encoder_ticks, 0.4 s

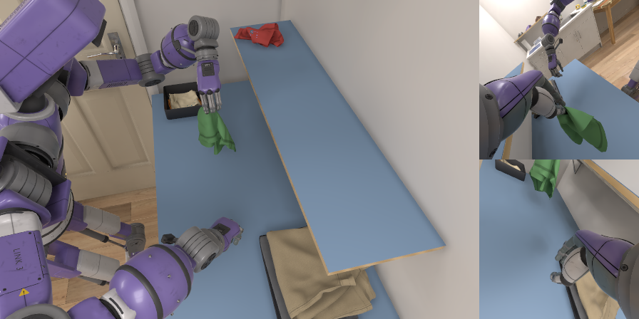R joints 132 77 -131 117 -86 31 163, 433 -255 920, 0 0 -100, 66 75 0, 28, tips 15 26 124, 21 68 125, 4 68 125, -13 69 122. L joints 82 32 -29 97 -85 102 140, 471 104 1090, 0 -9 -100, 9 99 -9, 0, tips 14 -40 124, 21 -52 126, 4 -50 125, -13 -47 122. Torso joints 452. Base. Camera 416 -625 1700, 13 64 -76, 97 -23 -3
3551,2919,556,3374,1067,2403,3908,28,15,26,124,21,68,125,4,68,125,-13,69,122,2983,2413,1714,3148,1085,3206,3639,0,14,-40,124,21,-52,126,4,-50,125,-13,-47,122,452,0,0,2048

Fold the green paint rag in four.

3552,2920,557,3375,1068,2404,3908,27,15,26,124,20,68,125,4,69,125,-13,69,122,3075,2424,1620,3090,1199,3222,3543,0,17,-59,117,20,-41,122,4,-45,122,-13,-48,122,451,0,0,2048
